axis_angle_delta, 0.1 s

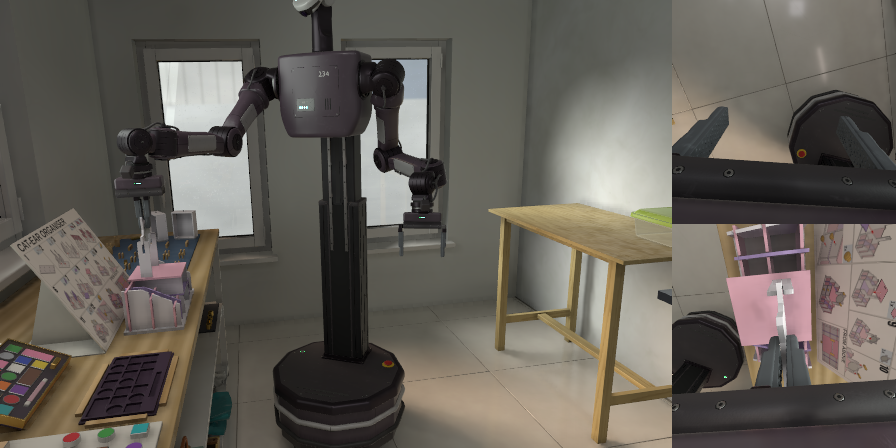R 668 -274 985, -1 0 -100, 50 -87 0, 4. L 245 370 832, 17 3 -99, 17 -99 0, 110. Base. Camera 1661 611 1251, -92 -33 -22, -33 94 -3

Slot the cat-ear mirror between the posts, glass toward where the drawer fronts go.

right position: 0.0 0.0 -0.2; gripper: 0.0
left position: 0.0 0.0 0.0
base: 0.0 0.0 0.0
